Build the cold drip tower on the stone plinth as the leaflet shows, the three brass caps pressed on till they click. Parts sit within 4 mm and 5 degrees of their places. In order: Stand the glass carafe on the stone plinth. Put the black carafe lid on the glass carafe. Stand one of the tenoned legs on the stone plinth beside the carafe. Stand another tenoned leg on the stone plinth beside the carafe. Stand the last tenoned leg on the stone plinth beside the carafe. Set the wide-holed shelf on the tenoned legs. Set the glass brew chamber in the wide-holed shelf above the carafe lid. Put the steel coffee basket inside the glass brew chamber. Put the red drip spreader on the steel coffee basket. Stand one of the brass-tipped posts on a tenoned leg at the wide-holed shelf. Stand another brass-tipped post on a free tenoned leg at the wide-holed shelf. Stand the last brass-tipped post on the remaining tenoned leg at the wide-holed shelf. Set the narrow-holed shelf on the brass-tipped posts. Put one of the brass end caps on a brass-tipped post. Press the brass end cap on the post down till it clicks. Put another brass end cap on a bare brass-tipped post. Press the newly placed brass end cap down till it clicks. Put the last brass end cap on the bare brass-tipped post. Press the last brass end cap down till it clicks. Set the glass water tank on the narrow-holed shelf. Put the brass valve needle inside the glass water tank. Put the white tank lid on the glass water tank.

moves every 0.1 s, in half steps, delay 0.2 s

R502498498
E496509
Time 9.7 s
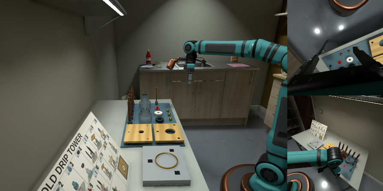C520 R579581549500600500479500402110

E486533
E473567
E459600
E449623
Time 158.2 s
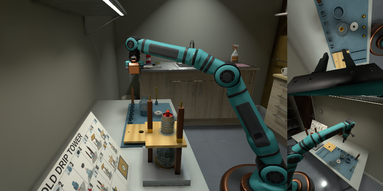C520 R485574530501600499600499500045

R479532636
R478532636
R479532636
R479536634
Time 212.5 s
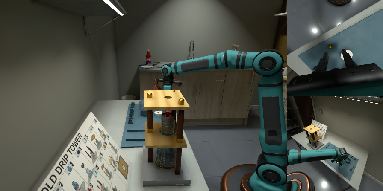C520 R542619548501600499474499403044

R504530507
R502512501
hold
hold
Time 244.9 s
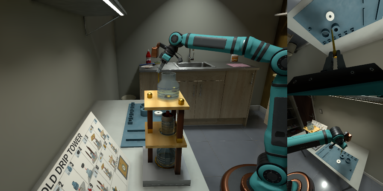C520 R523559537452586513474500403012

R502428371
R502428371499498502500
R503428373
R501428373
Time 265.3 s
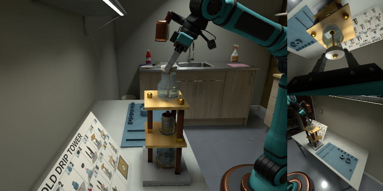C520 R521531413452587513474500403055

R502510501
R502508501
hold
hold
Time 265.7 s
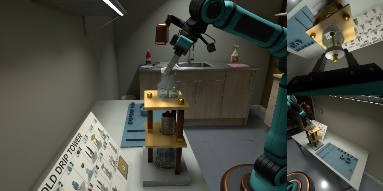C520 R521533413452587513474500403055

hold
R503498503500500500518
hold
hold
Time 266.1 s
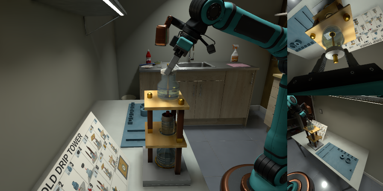C520 R521534413452587513474500403055

R504498501
R504496501
R508478500
R516454498
R542436493
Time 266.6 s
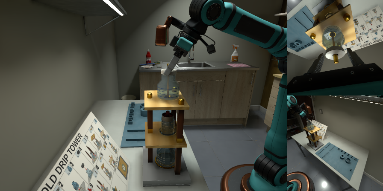C520 R521534413452587513474500403073

R571428487
R599436482
R615450480
R615470480
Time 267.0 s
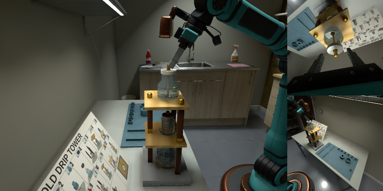C520 R527526412452587513474500403073

R606482480
R587490483
R565496489
R540498494
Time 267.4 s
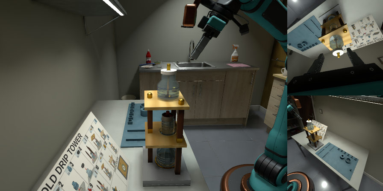C520 R545520408452587513474500403073

hold
R508498500
hold
hold
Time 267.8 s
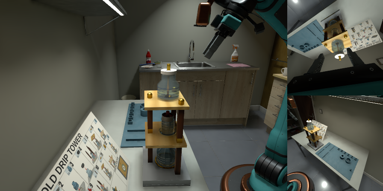C520 R553519406452587513474500403073

hold
hold
hold
hold
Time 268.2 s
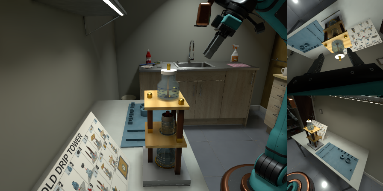C520 R553519406452587513474500403073

hold
hold
hold
hold
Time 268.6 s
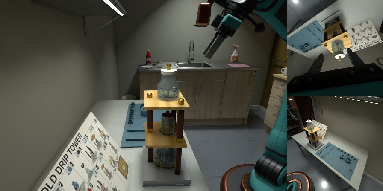C520 R553519406452587513474500403073

done
